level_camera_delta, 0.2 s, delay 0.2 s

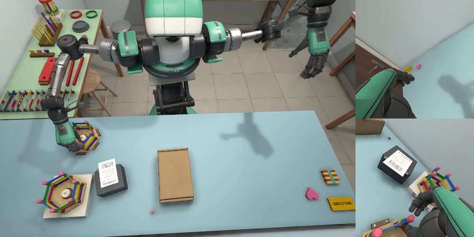R -458 808 307, 0 100 -2, 28 -2 -96, 24, tips 15 27 125, 24 66 125, 6 66 126, -10 41 64, -22 40 57. L 492 512 530, 0 100 -1, -20 1 98, 96, tips 15 12 123, 21 -106 124, 4 -106 125, -13 -107 122, -28 -104 102. Base. Camera 912, 1 88 48, 100 -1 0

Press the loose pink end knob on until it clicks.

R496482506500500500499t500500500i500501500m500500500r500499502l500500501 L500500500 B500500500
